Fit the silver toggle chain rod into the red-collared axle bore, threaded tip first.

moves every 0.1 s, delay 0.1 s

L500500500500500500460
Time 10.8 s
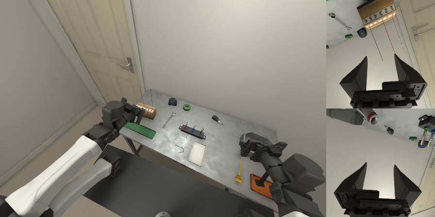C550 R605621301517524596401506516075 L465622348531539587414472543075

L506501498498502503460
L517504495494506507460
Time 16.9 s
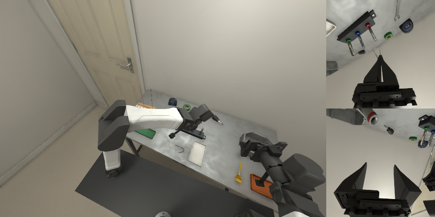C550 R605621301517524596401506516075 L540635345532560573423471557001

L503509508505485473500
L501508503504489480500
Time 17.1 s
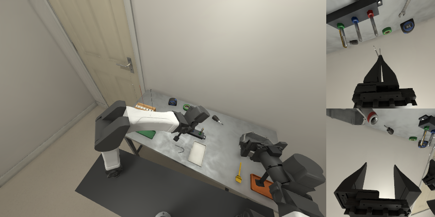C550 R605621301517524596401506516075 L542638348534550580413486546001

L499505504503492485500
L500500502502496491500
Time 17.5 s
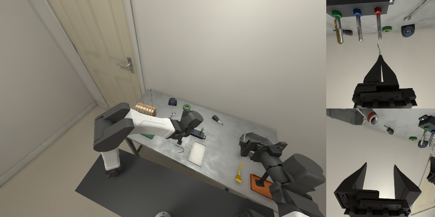C550 R605621301517524596401506516075 L542640348535542584408500539001

hold
hold
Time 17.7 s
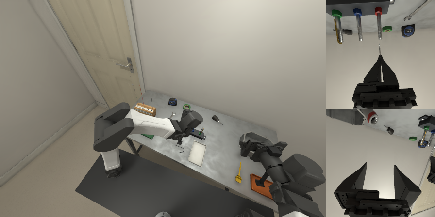C550 R605621301517524596401506516075 L542640349535542584408500538001

hold
hold
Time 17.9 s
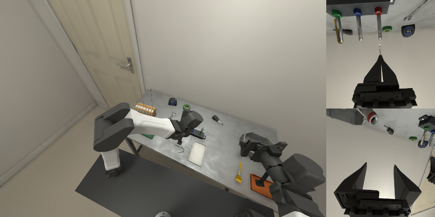C550 R605621301517524596401506516075 L542640349535542584408500538001

hold
L499503504499499500500
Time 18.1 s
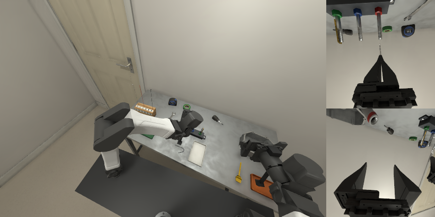C550 R605621301517524596401506516075 L542640349535542584408500538001

L499509506497499501500
L499514505496499501500
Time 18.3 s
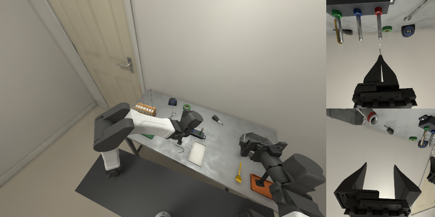C550 R605621301517524596401506516075 L542641349534543584407500538001

L498514503
L498511502499500501500
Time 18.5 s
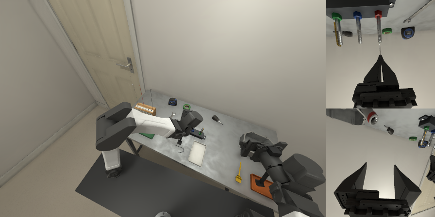C550 R605621301517524596401506516075 L541643350534545583407500538001

L499509501
hold
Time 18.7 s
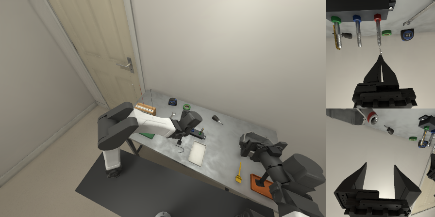C550 R605621301517524596401506516075 L541645350533545583407500538001

hold
hold
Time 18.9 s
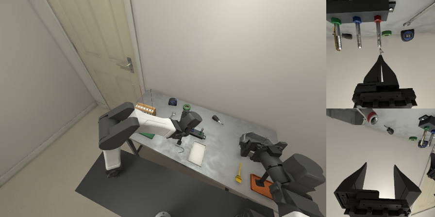C550 R605621301517524596401506516075 L541645350533545583407500537001

hold
hold
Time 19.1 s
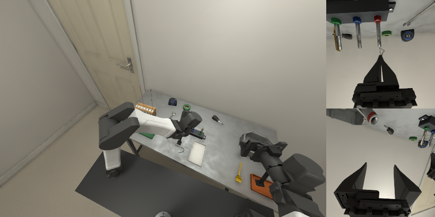C550 R605621301517524596401506516075 L541645350533545583407500537001

hold
hold
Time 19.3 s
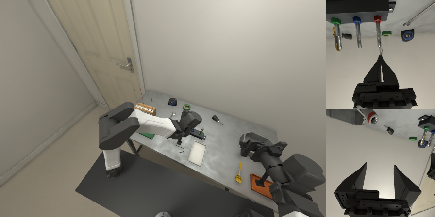C550 R605621301517524596401506516075 L541645350533545583407500537001

hold
hold
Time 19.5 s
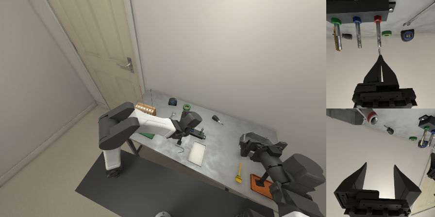C550 R605621301517524596401506516075 L541645350533545583407500537001

hold
hold
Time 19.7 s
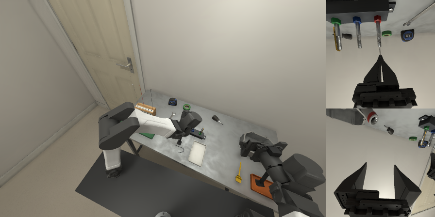C550 R605621301517524596401506516075 L541645350533545583407500537001

hold
hold
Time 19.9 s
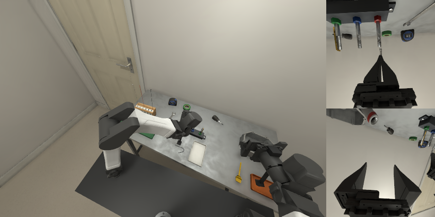C550 R605621301517524596401506516075 L541645350533545583407500537001

hold
hold
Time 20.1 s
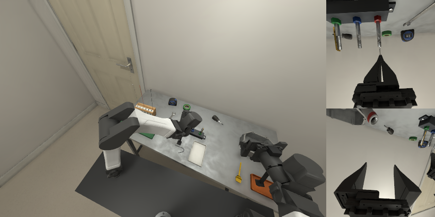C550 R605621301517524596401506516075 L541645350533545583407500537001

hold
hold
